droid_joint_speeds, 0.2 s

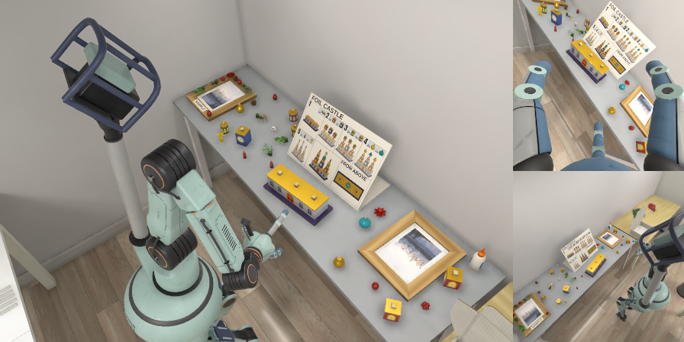R joints 69 2 145 65 82 -61, 258 -111 332, 68 58 -45, 63 -78 -4, 142, tips 0 -82 147, 71 41 147, -71 41 147. Torso joints 272. Base. Camera -57 -791 1474, 27 60 -75, 85 -51 -10

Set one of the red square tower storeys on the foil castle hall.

[-0.01, 0.02, -0.02, 0.01, 0.00, 0.01, 0.00, 0.000, 0.000, 0.000, 0.000, 0.000, 0.000, 0.000, 0.000, 0.000, 0.000, 0.095, -0.136, 0.10]
